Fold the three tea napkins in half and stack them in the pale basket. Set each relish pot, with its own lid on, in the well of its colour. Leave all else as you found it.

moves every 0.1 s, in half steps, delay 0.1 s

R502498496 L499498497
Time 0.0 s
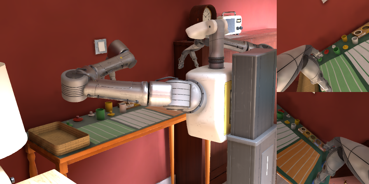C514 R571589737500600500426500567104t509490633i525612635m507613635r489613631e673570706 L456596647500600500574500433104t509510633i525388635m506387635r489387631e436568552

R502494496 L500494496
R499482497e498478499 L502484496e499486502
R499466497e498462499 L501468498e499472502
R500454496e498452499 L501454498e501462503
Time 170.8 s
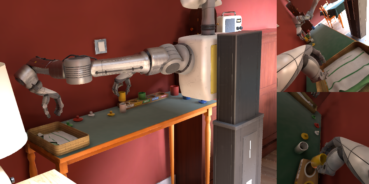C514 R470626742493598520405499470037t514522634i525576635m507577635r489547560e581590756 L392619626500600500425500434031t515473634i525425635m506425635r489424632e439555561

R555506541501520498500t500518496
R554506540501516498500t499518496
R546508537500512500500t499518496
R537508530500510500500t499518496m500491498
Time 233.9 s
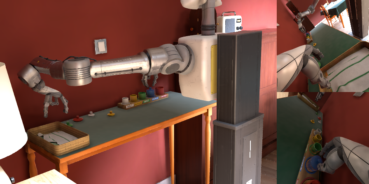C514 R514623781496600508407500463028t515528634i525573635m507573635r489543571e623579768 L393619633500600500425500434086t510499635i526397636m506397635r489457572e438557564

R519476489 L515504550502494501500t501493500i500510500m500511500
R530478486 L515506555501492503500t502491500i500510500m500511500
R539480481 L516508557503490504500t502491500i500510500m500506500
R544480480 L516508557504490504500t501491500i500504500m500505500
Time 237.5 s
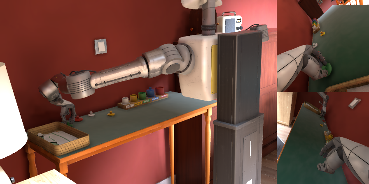C514 R573613761500600500402500480028t515528634i525573635m507573635r489543571e680544747 L399643666493600505441500419015t516466634i526433636m506435636r489457572e437574578

Lt501496500i500506500m500506500
Lt500501500i500506500m500501499
Lt500501500i500506500
L501498498t500497499i499502499m500503498
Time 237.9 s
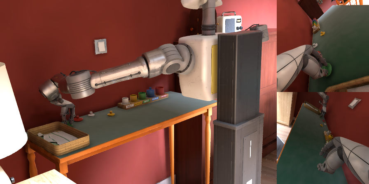C514 R573613761500600500402500480028t515528634i525573635m507573635r489543571e680544747 L399643666493600505441500419010t516465635i526440636m507438636r489457572e437573578

Lt501488497i499503498m500507498r500500498
Lt502482495i498505497m500509497r500500497
Lt502483495r500500497
Lt501485495r500500497
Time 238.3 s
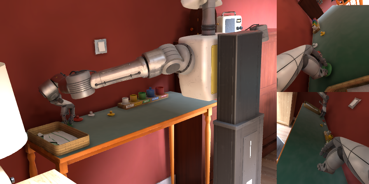C514 R573613761500600500402500480028t515528634i525573635m507573635r489543571e680544747 L399643666493600505441500419007t516463634i526441635m507439636r489456569e437573578

Lt501485495r500500497
Lt501485495m499509496r500500497
Lt501485495r500500497
Lt501485495r500499497
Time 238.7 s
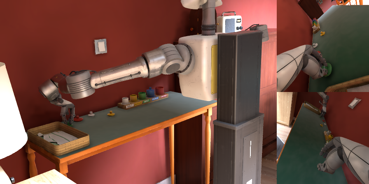C514 R573613761500600500402500480028t515528634i525573635m507573635r489543571e680544747 L399643666493600505441500419007t516463634i525441635m507439636r489456566e437573578

L503490499t501486496r500499497
L506472501t501486496r500499497
L513458509t501486496
L524452519t501485495r500499498e495474502
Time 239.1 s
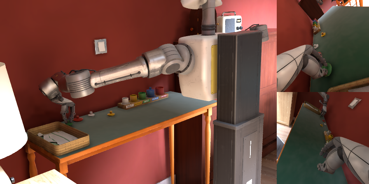C514 R573613761500600500402500480028t515528634i525573635m507573635r489543571e680544747 L399640667493600505441500419007t516463634i525441635m506439636r489455562e436572578

L540454536t501485495
L560458555t501486495r499498499
L572464566t501486495
L578470568t501486496
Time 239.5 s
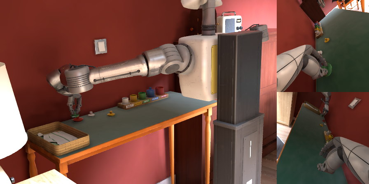C514 R573613761500600500402500480028t515528634i525573635m507573635r489543571e680544747 L409631676493600505441500419007t516463634i525441635m506439636r489454560e435568578

L578476568t501486496
L574482566t500486496e495502540
L572484566t500486495e495504549
L572484566t500486495e496504552
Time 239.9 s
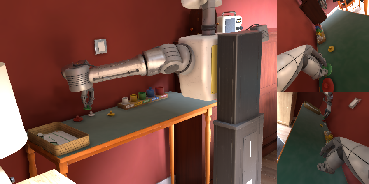C514 R573613761500600500402500480028t515528634i525573635m507573635r489543571e680544747 L425626691493600505441499419007t516463634i525441635m506439636r488453560e434568585

L572486566t500486495i499505498
L572486566t500486495
L574488566t500486496
L572490566t500486496
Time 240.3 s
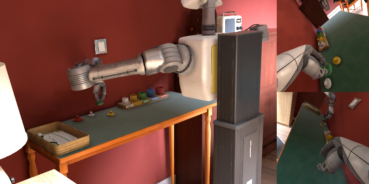C514 R573614761500600500402500480028t515528634i525573635m507573635r489543571e680544747 L440624706493600505441500419007t516463634i526441635m506439636r488453560e434569596

L571490567t500486495m500510495
L573492568t500485495
L571494567t500485495
L571496567t500483495i499506498m499511495
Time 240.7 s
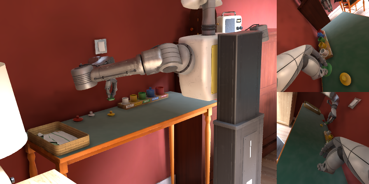C514 R573614761500600500402500480028t515528634i525573635m507573635r489543571e680544747 L455622721493600505441499419007t516463634i526441635m507439636r488453560e435572610

L571496567t501481493i498507497m499512494e521506578
L570498566t501480493
L570496566t501480493
L569498568t501480493
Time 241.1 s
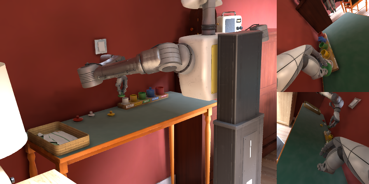C514 R573614761500600500402500480028t515528634i525573635m507573635r489543571e680544747 L470622736493600504441499419006t516463634i525441635m507439636r488453560e440574627

L569498568t501480493
L566498569t500480493m498513493
L567498567t500480493
L567498567t500480493
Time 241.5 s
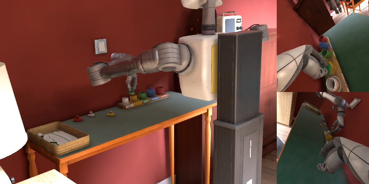C514 R573614761500600500402500480028t515528634i525573635m507573635r489543571e680544747 L485622752493600504441499419006t516463634i525441635m506439635r488453560e448575644

L562500563t500481493m500512494
L553502554t500481493i499507498
L541506539t500481493
L529508528t500481493
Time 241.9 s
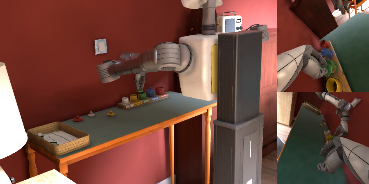C514 R573614761500600500402500480028t515528634i525573635m507573635r489543571e680544747 L497623765493600504441499419005t516462634i526441635m506439635r488453560e458576658

L517506515t500481494e519498521
Lt500481494
L501498498t500481494
Lt499481493m500513494
